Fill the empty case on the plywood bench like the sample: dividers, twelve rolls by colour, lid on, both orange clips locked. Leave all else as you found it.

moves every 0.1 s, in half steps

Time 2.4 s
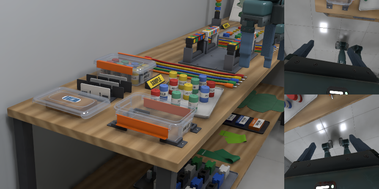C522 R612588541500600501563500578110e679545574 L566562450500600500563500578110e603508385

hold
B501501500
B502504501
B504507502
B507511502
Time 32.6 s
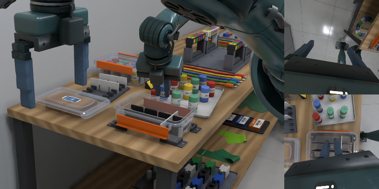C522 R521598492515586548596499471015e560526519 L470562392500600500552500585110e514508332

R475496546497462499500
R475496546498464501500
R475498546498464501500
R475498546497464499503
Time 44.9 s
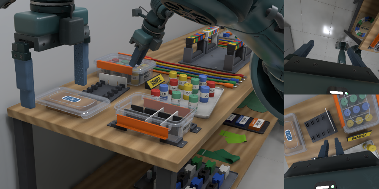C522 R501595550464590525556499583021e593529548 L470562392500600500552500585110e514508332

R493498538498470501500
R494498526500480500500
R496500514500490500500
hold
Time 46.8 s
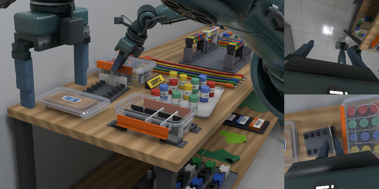C522 R484605563454587521541500591021e582540543 L470562392500600500552500585110e514508332

R484544509
R495536503
R498520501
hold
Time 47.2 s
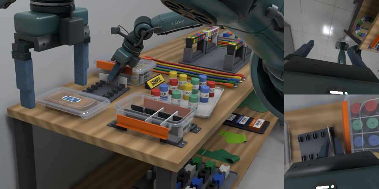C522 R481613564453586521541500591021e579545541 L470562392500600500552500585110e514508332

hold
R500500500500500500479
hold
hold
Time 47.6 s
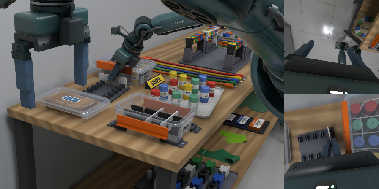C522 R481613564453586521541500591009e579545541 L470562392500600500552500585110e514508332

hold
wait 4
R501500502
hold
hold
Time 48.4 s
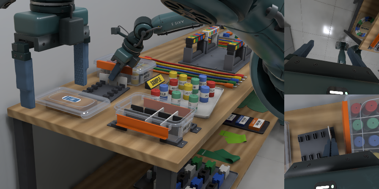C522 R481613564453586521541500591002e579545541 L470562392500600500552500585110e514508332

R501478502
R501452502
R500426500
R502416495500502500500
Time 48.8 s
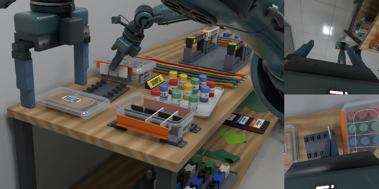C522 R482601564453586521542500591002e580541542 L470562392500600500552500585110e514508332

R505422479500514500500
R512444464500526500500
R515470453500532500500
R516490450500536500500
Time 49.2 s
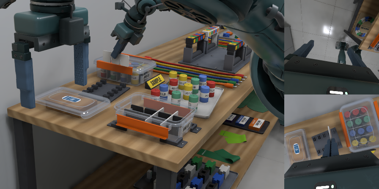C522 R484591556458586530558500581002e582531542 L470562392500600500552500585110e514508332

R516500450500536500500e483470482
R518504449499536498500
R518504449499538498500
R518504449500538500500
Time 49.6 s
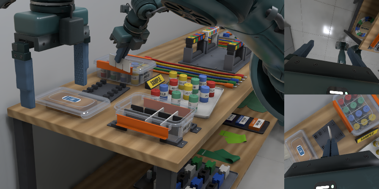C522 R488592545468586541579500562002e578526538 L470562392500600500552500585110e514508332

R519502451500536500500
R519502451500536500500
R518504449498536501500
R519506447500536500500
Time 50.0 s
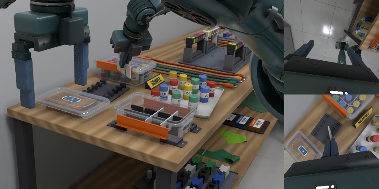C522 R492592534480585548592500539002e573524533 L470562392500600500552500585110e514508332

R520504448500536500500
R518502449499536498500
R520502448499536498500
R519504447500536500500
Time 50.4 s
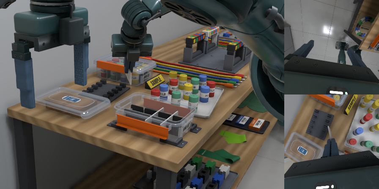C522 R497593523493585552599500513002e566523526 L470562392500600500552500585110e514508332

R519504447500536500500
R519502447500536500500
R519502447500536500500
R519502447500536500500
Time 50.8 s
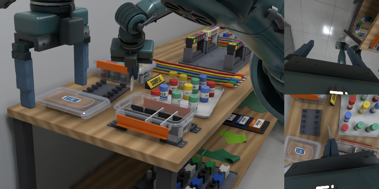C522 R501593511507585552599501485002e561524519 L470562392500600500552500585110e514508332

R519504447500536500500
R519504447500536500500
R519504447499536498500
R518502449500534500500
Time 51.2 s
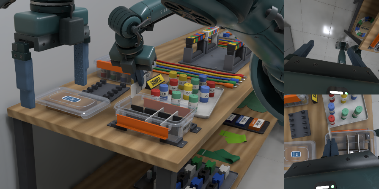C522 R505594500521585548591500459002e556527512 L470562392500600500552500585110e514508332

R514502458500528500500
R511502469500520500500
R506502485500510500500
R502500495
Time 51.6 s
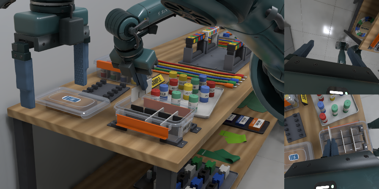C522 R507594494526585545585501448002e554528509 L470562392500600500552500585110e514508332

hold
hold
R498526501498500501500
R498550501
R500550500
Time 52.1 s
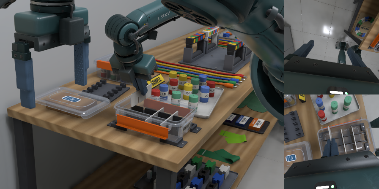C522 R507600494526586544585500448002e553531509 L470562392500600500552500585110e514508332

R500536500500500500500
R500530500
R500530500
R500530500
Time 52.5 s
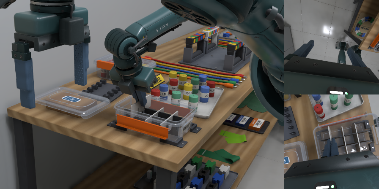C522 R507606494526586544585500448002e552535508 L470562392500600500552500585110e514508332

R500528500
R500516500
R500506500
hold
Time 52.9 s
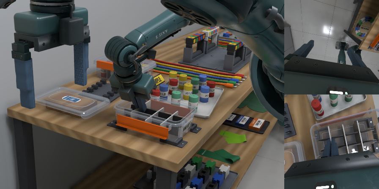C522 R507611494526586544585500448002e552537508 L470562392500600500552500585110e514508332

hold
R500510500
R500518500500500500510
R500516500
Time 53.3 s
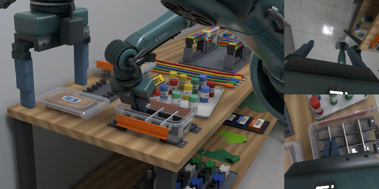C522 R507613494526586544585500448010e552539508 L470562392500600500552500585110e514508332

hold
hold
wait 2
R500468500e502474499
R501440502498500501500
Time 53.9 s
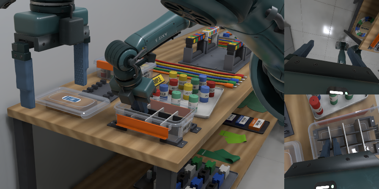C522 R507611494526586544585500448012e552537508 L470562392500600500552500585110e514508332

R503430510491500505500
R505442518482500510500
R507466526475502516500
R509488529471502518500
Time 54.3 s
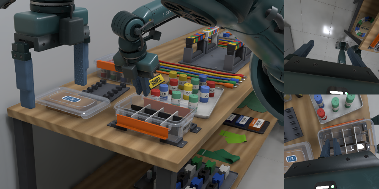C522 R508600497521591536586501448012e559528518 L470562392500600500552500585110e514508332

R510500531468500517500
R511500533469500519505
R514502538469500519500
R517504548471500518519
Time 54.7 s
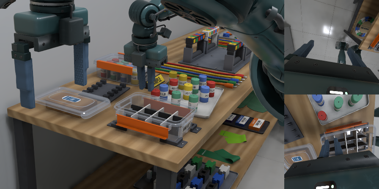C522 R510599505506599511585500448017e572530534 L470562392500600500552500585110e514508332

R524510564479500511500
R530514579486500508520
R527512574
R523510558
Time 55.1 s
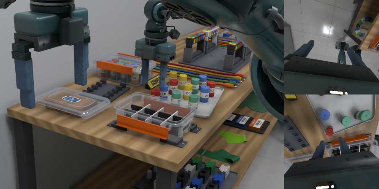C522 R516602520499600499585500448046e586534545 L470562392500600500552500585110e514508332

R513506532
hold
hold
hold
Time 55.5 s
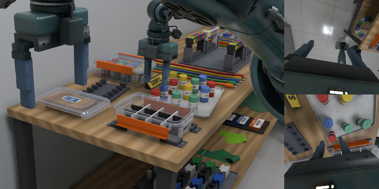C522 R518602524500600499585500448046e589534546 L470562392500600500552500585110e514508332

hold
R501516497500500500495
R503534496
R503538496
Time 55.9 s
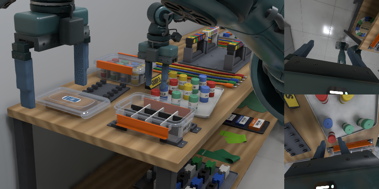C522 R518606524500600499585500448041e588536547 L470562392500600500552500585110e514508332

R502528499e495504498
R500514500
hold
R500502500
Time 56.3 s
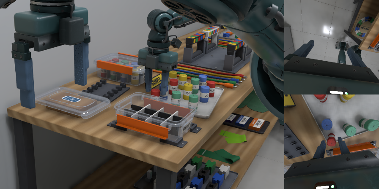C522 R518610524500600499585500448041e588536546 L470562392500600500552500585110e514508332

R500500500500500500482
hold
hold
hold
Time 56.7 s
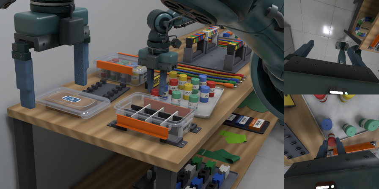C522 R518610524500600499585500448027e588536546 L470562392500600500552500585110e514508332

hold
hold
R500464500500500500495
R497430499
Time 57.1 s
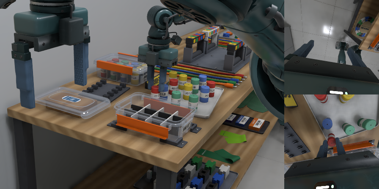C522 R518604524499600500585500448026e588535546 L470562392500600500552500585110e514508332

R494412489
R487416475
R470444448
R455480422
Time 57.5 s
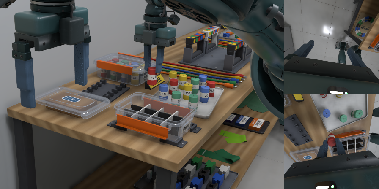C522 R514590518499600499585500448026e585528544 L470562392500600500552500585110e514508332

R450500409
R450502409e433494448
R449500411
R450504413
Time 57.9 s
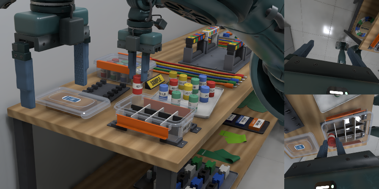C522 R504590498500600500585500448026e571527532 L470562392500600500552500585110e514508332

R463520432
R475530454
R489522481
R497508495
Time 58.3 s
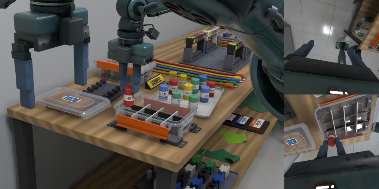C522 R498595488500600500585500448026e563530525 L470562392500600500552500585110e514508332

hold
hold
R500522500
R500542500
R500552500
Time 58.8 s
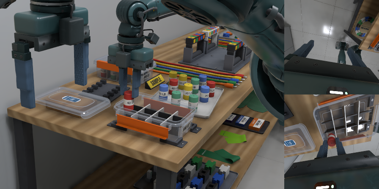C522 R498599487500600499585500448026e563533525 L470562392500600500552500585110e514508332

R501550502
R502544499
R500536500500500500510
R500520500500500500505
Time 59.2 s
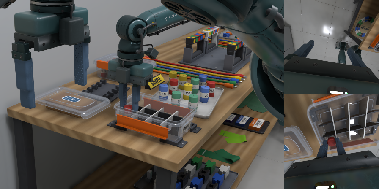C522 R498609488500600499585500448030e562538525 L470562392500600500552500585110e514508332

hold
hold
hold
hold
R500470500
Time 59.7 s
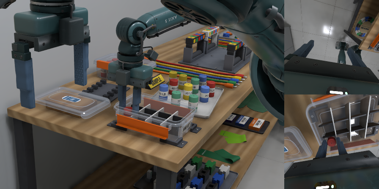C522 R498610488500600499585500448031e562538525 L470562392500600500552500585110e514508332

R503442505
R517444532
R535466560e545472544
R547484582
